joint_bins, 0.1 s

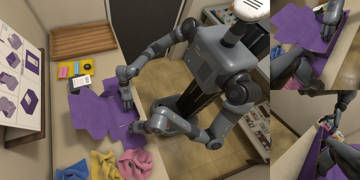R joints 28 27 -32 105 62 -78 -44, 526 -25 15, 11 3 -99, 0 100 3, 96, tips 16 -14 122, 29 106 123, 6 107 124, -18 107 121. L joints 12 29 -17 122 35 -95 13, 496 178 48, -22 4 -98, -89 41 21, 77, tips 17 0 123, 28 -93 125, 6 -94 125, -17 -94 121. Torso joints 608. Base. Camera 617 345 857, -17 -46 -87, -96 29 4

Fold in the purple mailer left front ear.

128 128 128 128 128 128 128 255 128 128 128 128 128 128 128 128 128 128 128 128 130 124 120 128 114 126 144 223 128 128 128 128 128 128 128 128 128 128 128 128 128 128 128 128
